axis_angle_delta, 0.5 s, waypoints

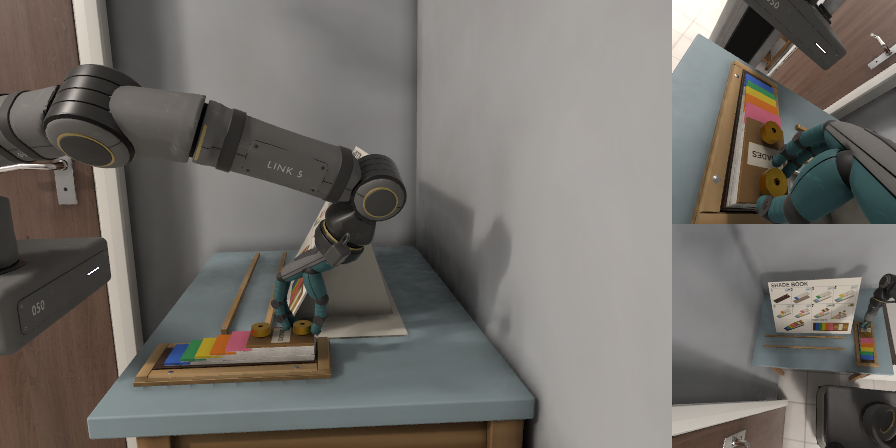R 504 -14 835, 0 0 -100, -84 55 0, 29, tips 13 18 104, 20 60 105, 5 59 105. Base. Camera 533 -649 1101, 3 98 -20, 100 -4 -3

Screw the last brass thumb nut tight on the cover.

position: 0.0 0.0 0.0; gripper: 1.8; thumb: 0.0 0.3 0.0; index: 0.0 -0.9 0.0; middle: 0.0 -0.9 0.0
base: 0.0 0.0 0.0
